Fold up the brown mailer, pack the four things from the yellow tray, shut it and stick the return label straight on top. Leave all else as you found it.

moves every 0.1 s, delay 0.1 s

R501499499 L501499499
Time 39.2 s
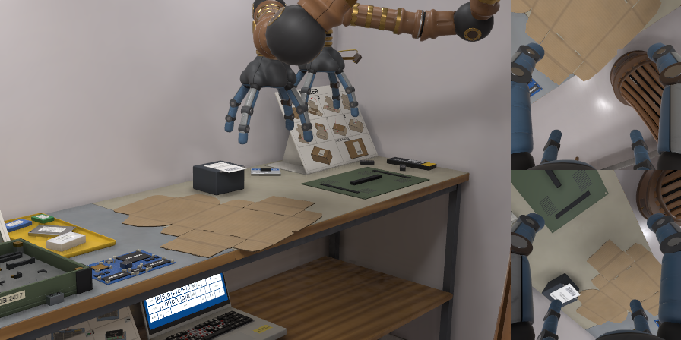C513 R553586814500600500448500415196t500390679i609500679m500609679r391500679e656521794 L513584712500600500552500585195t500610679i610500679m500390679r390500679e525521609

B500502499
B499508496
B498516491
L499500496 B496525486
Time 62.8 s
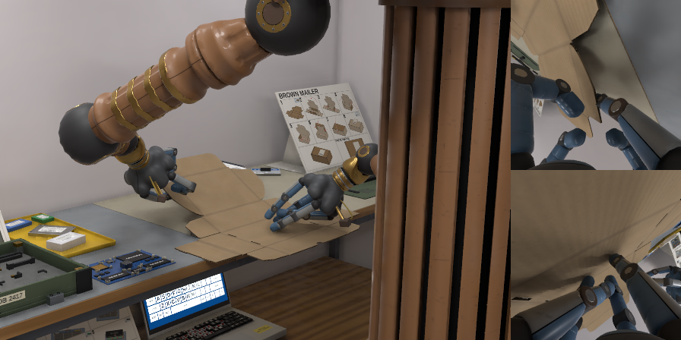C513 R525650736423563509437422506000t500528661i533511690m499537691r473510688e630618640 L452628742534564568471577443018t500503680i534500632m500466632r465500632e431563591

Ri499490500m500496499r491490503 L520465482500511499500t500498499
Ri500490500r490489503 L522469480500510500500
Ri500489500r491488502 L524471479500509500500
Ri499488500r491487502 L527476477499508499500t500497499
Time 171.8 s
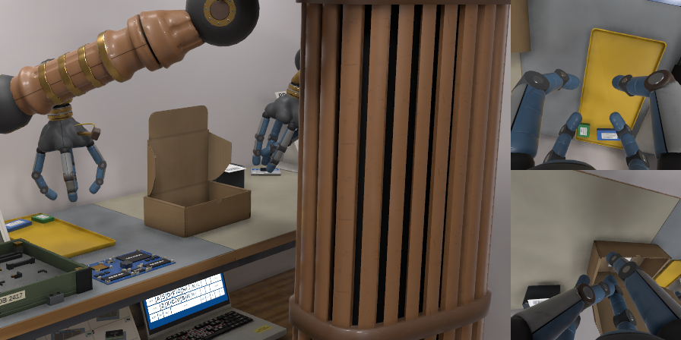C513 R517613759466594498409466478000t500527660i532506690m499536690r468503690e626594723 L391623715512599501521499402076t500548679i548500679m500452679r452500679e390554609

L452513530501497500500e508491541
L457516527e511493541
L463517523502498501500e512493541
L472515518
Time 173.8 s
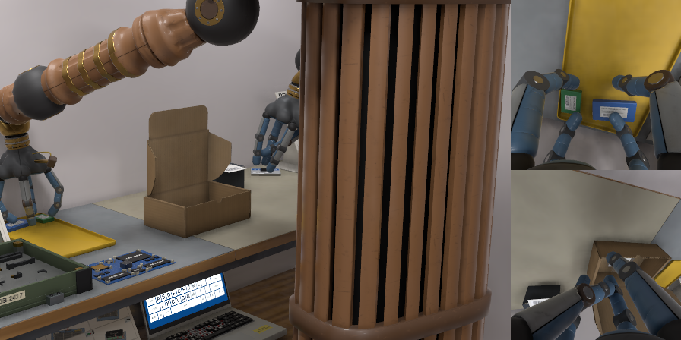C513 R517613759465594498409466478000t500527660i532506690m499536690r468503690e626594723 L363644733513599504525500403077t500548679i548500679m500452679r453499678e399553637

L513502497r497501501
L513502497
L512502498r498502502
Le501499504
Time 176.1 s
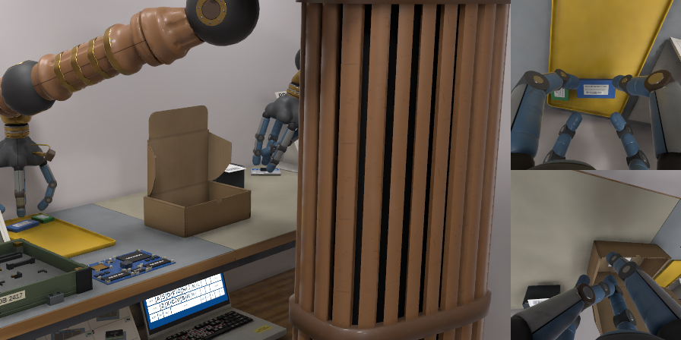C513 R517613759465594498409466478000t500527660i532506690m499536690r468503690e626594723 L357640729500600500527500404077t500548679i548500679m500452679r451501679e395550632

L498521500
L501515499
L501510499
L501505498
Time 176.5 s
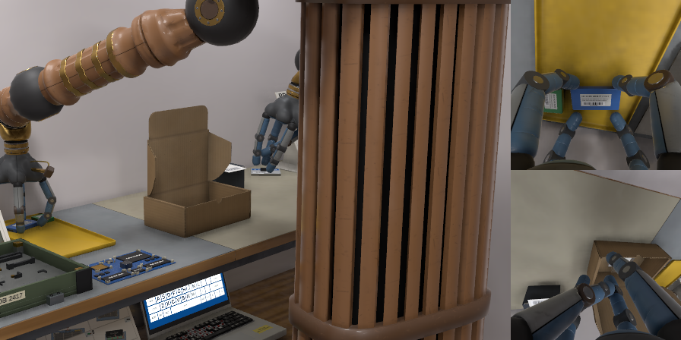C513 R517613759466594498409466478000t500527660i532506690m499536690r468503690e626594723 L356648729500600500526500403076t500548679i548500679m500452679r452501679e398553636

Lt500497500i498500500m500502500r503499500
Lt500491500i492500500m500508500r508500500
Lt500488500i489500500m500512500r512500500
Lt500488500i489500500m500512500r512500500
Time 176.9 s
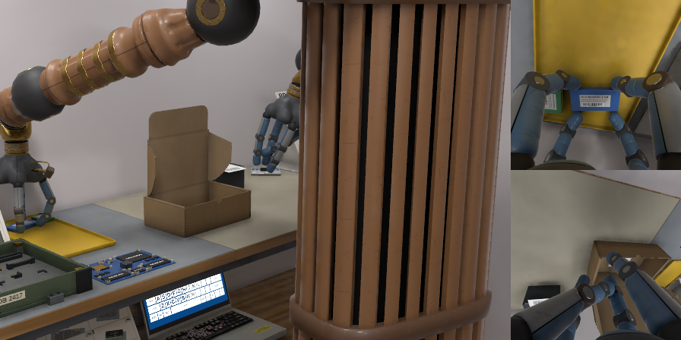C513 R517613759465594498409466478000t500527660i532506690m499536690r468503690e626594723 L356648729500600500526500403068t500543679i544500679m500456679r456500679e398553637

Lt500500499i499500500m500501500r501500500
Lt500497497i495500497m500505497r506500497
Lt500493496i490499495m500510495r511501495
Lt500490496i487499495m500513495r515500494
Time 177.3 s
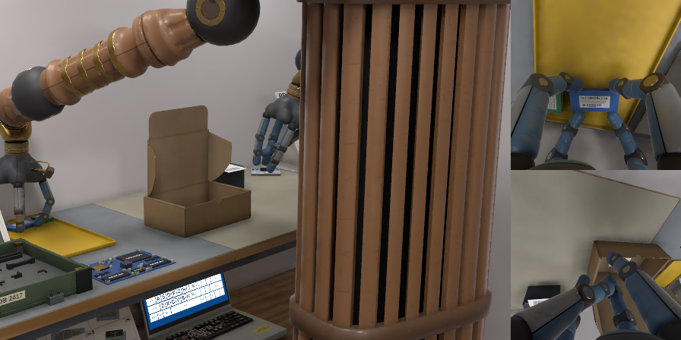C513 R517613759465594498409466478000t500527660i532506690m499536690r468503690e626594723 L356649729500600500526500403061t500540678i540501678m499460678r460499678e398553636

Lr513502496
Lm502511496r512503496
Li490497497
L502500499
L502496499
L502490499m503510497r512504496
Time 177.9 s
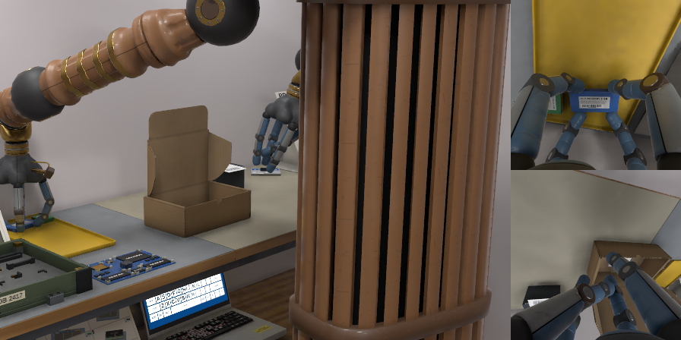C513 R517613759465594498409466478000t500527660i532506690m499536690r468503690e626594723 L356649729500600500526500403058t500539678i539501677m499461677r460498678e398553637

L501482499
L501474499
L501471499i490496496m504511496r512506496e494486501
L501480499
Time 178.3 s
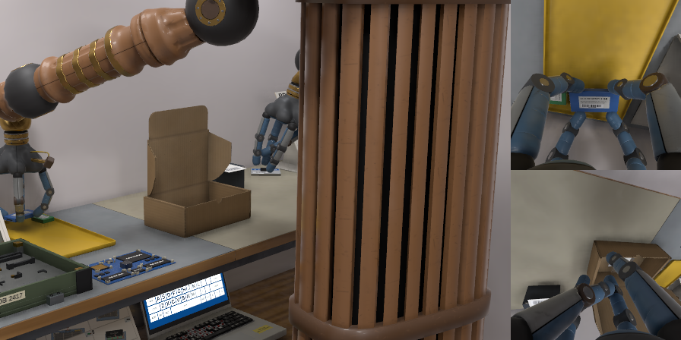C513 R517613759465594498409466478000t500527660i532506690m499536690r468503690e627594723 L356641729500600500526500403058t500539678i539501678m499461678r460499678e396551634

hold
hold
hold
L518479502500501500500
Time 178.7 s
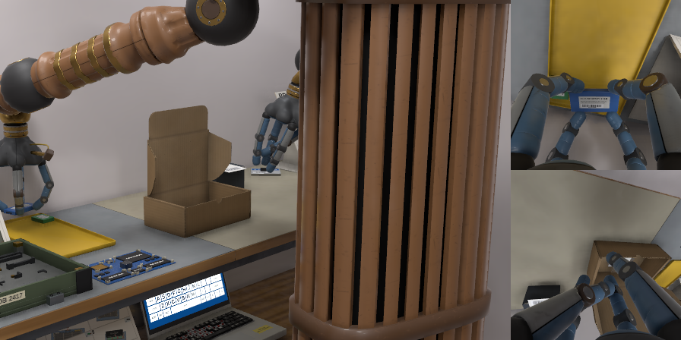C513 R517613759466594498409466478000t500527660i532506690m499536690r468503690e626594723 L356638729500600500526500403058t500539678i539501677m499461678r460499678e395549633

L536460502500503500500i490495496r512507495
L547460494500504500500e490492482
L552473483499503500500e491497476
L554486473499503499500
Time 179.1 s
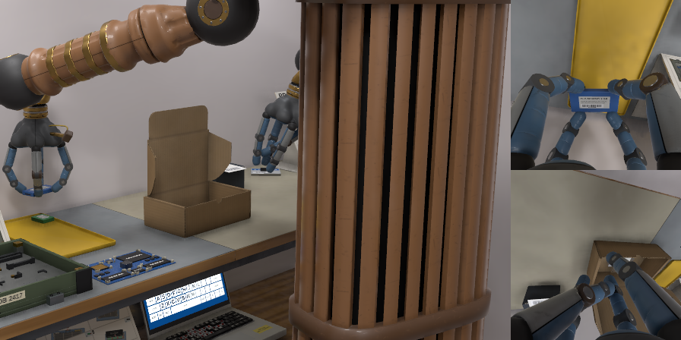C513 R517613759465594498409466478000t500527660i532506690m499536690r468503690e627594723 L372624728499600501522501402058t500539678i539501677m499461678r460499678e391546626

L554495467499504499500m505511495r512507495
L553500465499504499500e499514470
L553500464499504498500e500513472
L553500464499503498500m506510496r512508495e501513475
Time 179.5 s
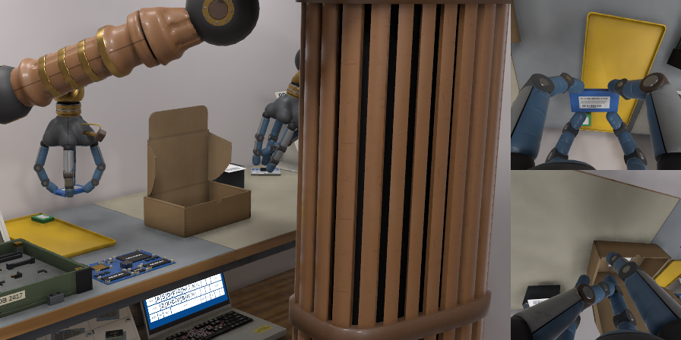C513 R517613759465594498409466478000t500527660i532506690m499536690r468503690e626594723 L398622713499600501516501401058t500539678i539501677m499461677r460499678e389552608

L554501463499503499500e502513477
L553500464499504499500e503512480
L554500465499504498500e504512482
L555501467499504498500
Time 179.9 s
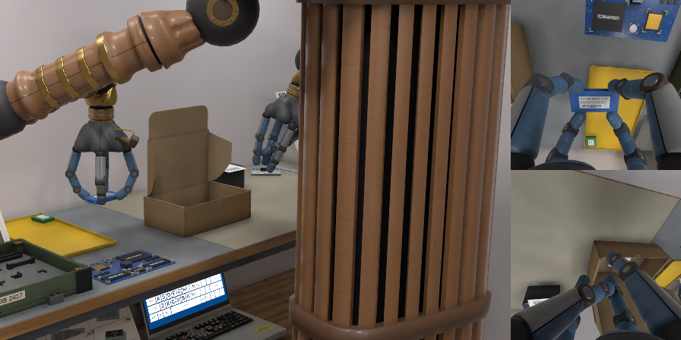C513 R517613759465594498409466478000t500527660i532506690m499536690r468503690e626594723 L421622698499600501511501401058t500539678i539501677m499461677r460500678e390557598

L557501474499503499500
L558501491499503499500
L558502511499503499500e510511541
L553503529i490494496m507510496e513508557
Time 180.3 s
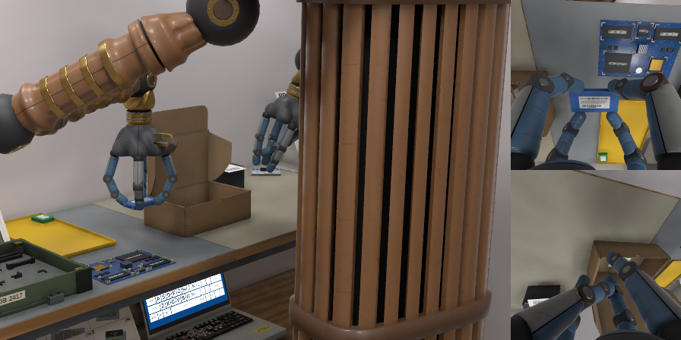C513 R517613759466594498409466478000t500527660i532506690m499536690r468503690e626594723 L442622693500600501507501400058t500539678i539501677m499461677r460500678e393562599

L547502540499501500500
L544501545
L543501545
L541502545e526500557
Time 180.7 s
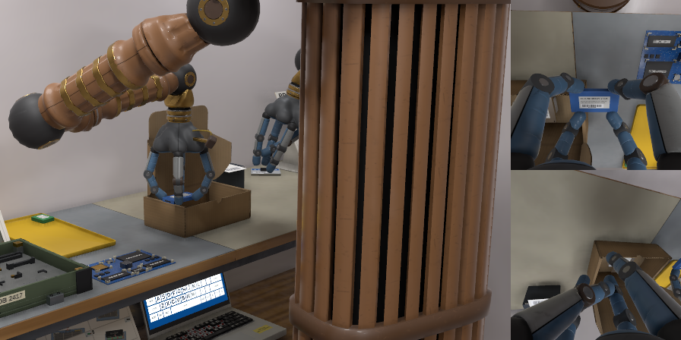C513 R517613760466594498409466478000t500527660i532506690m499536690r468503690e626594723 L465624714499600499506499400058t500539678i539501677m499461677r460500678e403566632

L539502547e527496554
L529502552e527493550
L514503555m508510496e525490543
L491503553e516488531
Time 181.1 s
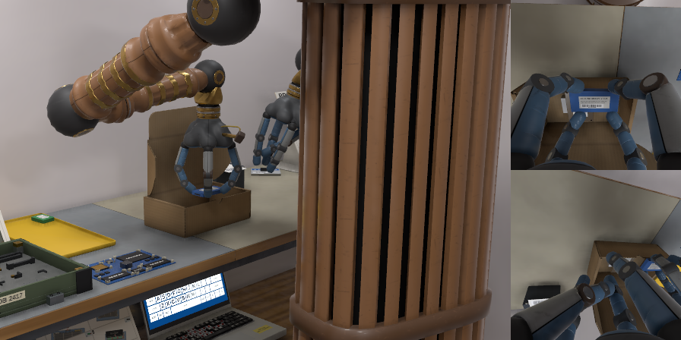C513 R517613759466594498409466478000t500527660i532506690m499536690r468503690e626594723 L477625736499600498505498400058t500539678i539501677m499461677r460500678e415562655

L473506546e508489518
L477519527e505500506
L490531508e506511497
L498530499e505514495
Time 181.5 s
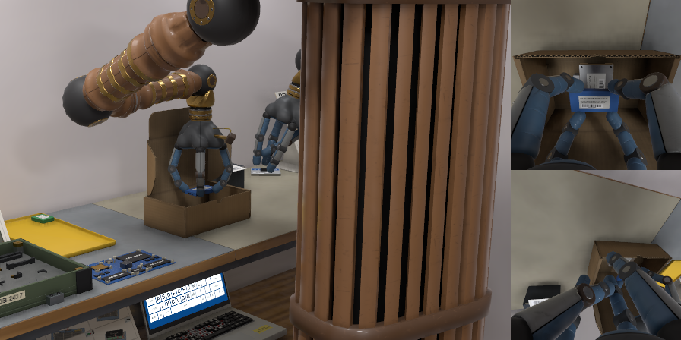C513 R517613759466594498409466478000t500527660i532506690m499536690r468503690e626594723 L470634750500600498505498400059t500539678i539501677m499461677r461500677e418562660

L498521498e503509496
L498514498
L499508499t500494498i492496497m504507498r509504497
L499503499t500498499i497498499m502503499r503502499
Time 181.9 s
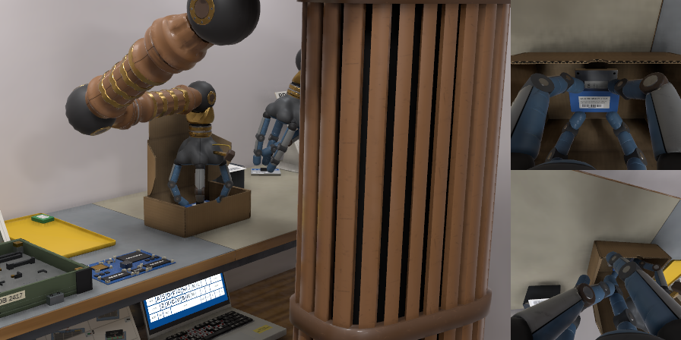C513 R517613759465594498409466478000t500527660i532506690m499536690r468503690e627594723 L470641749500600500505500400059t500539678i539501678m499461677r460499678e419565658

Lt500501500i501500500m500499500r499500500
Lt500501500i501500500m500499500r499501500
Lt500502500i502499500m501498500r498501500
Lt500502500i503499500m501498500r498501500
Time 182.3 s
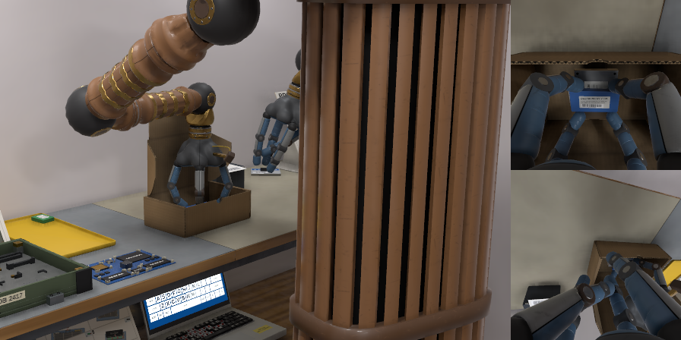C513 R517613759465594498409466478000t500527660i532506690m499536690r468503690e626594723 L470641749500600500505500400062t500541678i541502678m499459678r458499678e419565658

Lt500506500i506499500m501494500r495501500
Lt500506500i506499500m501494500r494501500
Li505499501m501495501r495501501
Lt500502501
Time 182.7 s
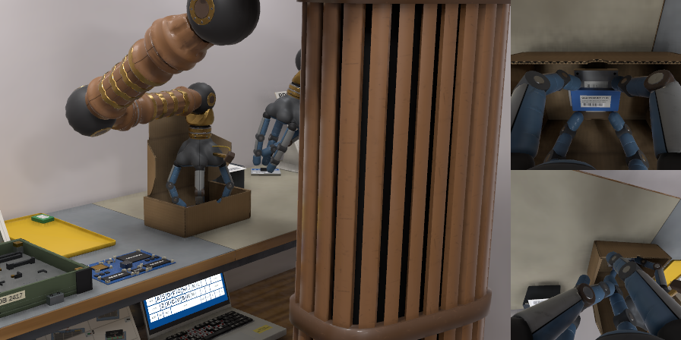C513 R517613759465594498409466478000t500527660i532506690m499536690r468503690e626594723 L470641749500600500505500400074t500547678i546501678m500454678r453500678e419565658

Lm500498501
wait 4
L499500498
hold
hold
hold
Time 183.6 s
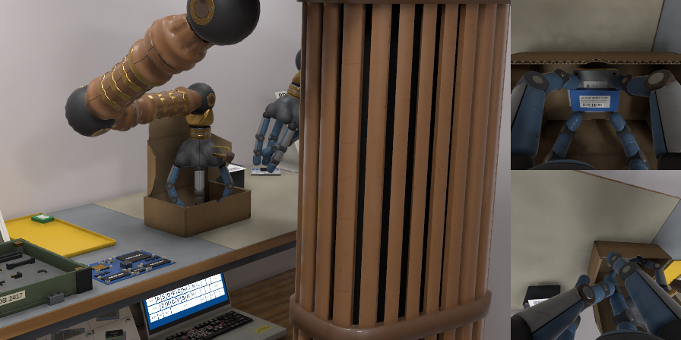C513 R517613759465594498409466478000t500527660i532506690m499536690r468503690e626594723 L469641749500600500505500400077t500548679i548500679m500452679r452500679e419565658

L499484499
L502470497t500497500i498500500m500503500r503500500
L512464487500503500500t500494500i496500500m500505500r505500500
L523466473500506500500i496500500r505500500e492491498
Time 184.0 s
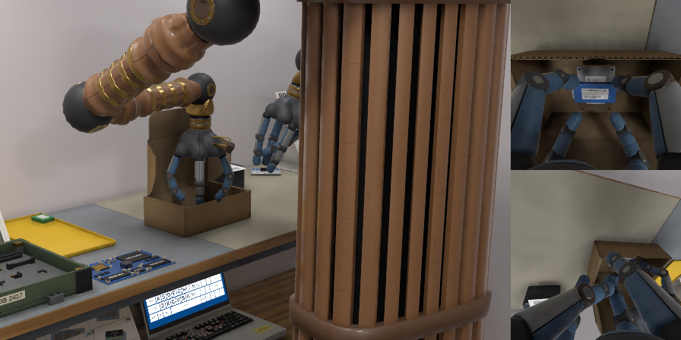C513 R517613760465594498409466478000t500527660i532506690m499536690r468503690e626594723 L472631747500600500504500400072t500545679i547500679m500454679r454500679e417562658

L520476458500507500500t500495500i496500500m500505500r505500500e487497487
L509489448499508500500t500499500i499500500m500501500r501500500e483505475
L488496445499508500500t500496499i495500499m500505499r505500499e477507462
L470498447499507499500t500499500i498500500m500502500r502500500e471502453
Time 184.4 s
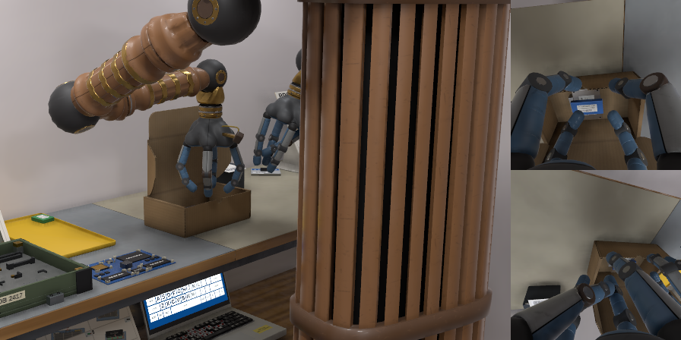C513 R517613759465594498409466478000t500527660i532506690m499536690r468503690e626594723 L477624730499600501494501400064t500541679i544500679m500458679r457500679e412562651

L461498449498507499500t500497499i497500499m500503499r504500499
L459498451498507500500t500501500i499500500m500500501r500500501
L459498452498507500500r499500500e475493445
L458498452498508500500i500500501e477489443
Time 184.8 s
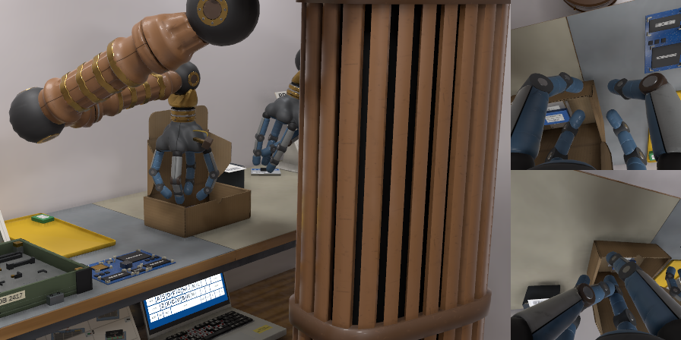C513 R517613759465594498409466478000t500527660i532506690m499536690r468503690e626594723 L460623709500600501483501401060t500540678i541500678m500460679r460500679e399563628

L455497457499508500500e480487444
L451498465499507500500e483484448
L446498484498507500500
L443498505499507500500
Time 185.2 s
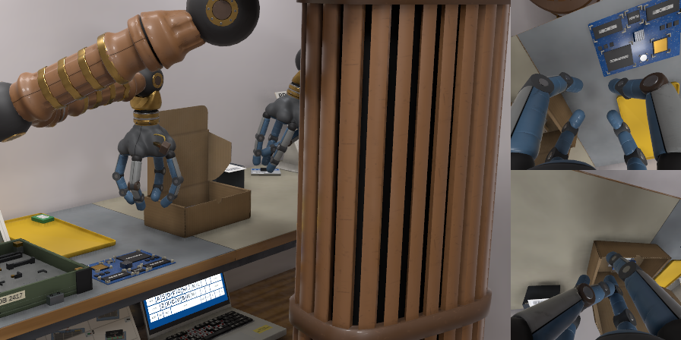C513 R517613759465594498409466478000t500527660i532506690m499536690r468503690e626594723 L440622692500600501472501404061t500540679i541500679m500460679r459500679e391557602

L445499522499507500500
L448499533499507501500
L452499537500507501500e496483526
L453498538501507501500
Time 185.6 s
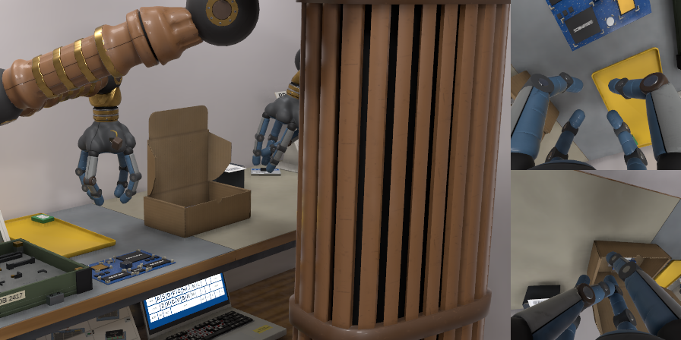C513 R517613759466594498409466478000t500527660i532506690m499536690r468503690e626594723 L416622703501600499461500408061t500540679i541500679m500459679r459500679e388550601

L452498537501507501500
L452499537501507501500
L452500537501507502500e504488535
L452503537501507502500e506488538
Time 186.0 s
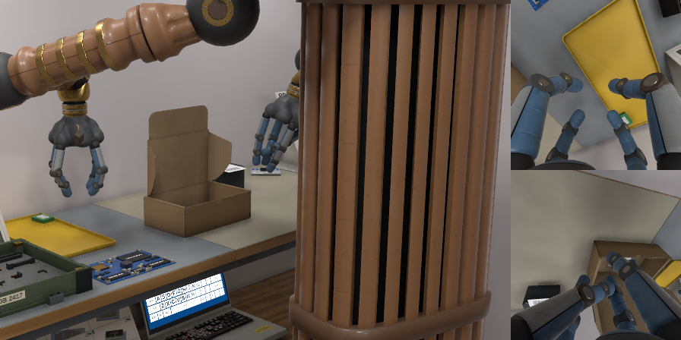C513 R517613759466594498409466478000t500527660i532506690m499536690r468503690e626594723 L394622719501600499451500413061t500541679i541500679m500459679r459500679e387545614

L452507538501507502500e510492542
L455512536501507501500e515498544
L461516531501506501500e518500543
L466517526502506502500e519501541
